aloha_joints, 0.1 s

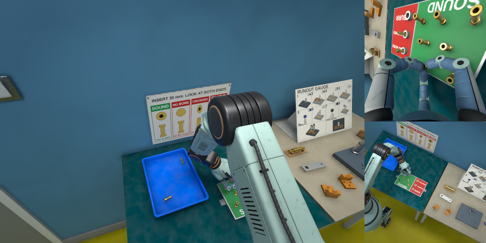R joints 2 45 100 -50 58 -29, 408 -184 35, -29 -64 -71, 28 65 -71, 8, tips 0 -12 130, 12 3 132, -12 3 132. Torso joints 271. Base. Camera 54 184 732, 74 -24 -63, -31 -95 0
[0.043, 0.794, 1.754, -0.871, 1.018, -0.512, 0.06, 0.000, -0.012, 0.130, 0.012, 0.003, 0.132, -0.012, 0.003, 0.132, 0.271, 0.000, 0.000, 0.000]

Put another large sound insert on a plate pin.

[0.044, 0.799, 1.753, -0.873, 1.017, -0.509, 0.11, 0.000, -0.016, 0.131, 0.015, 0.006, 0.132, -0.015, 0.005, 0.132, 0.271, 0.000, 0.000, 0.000]
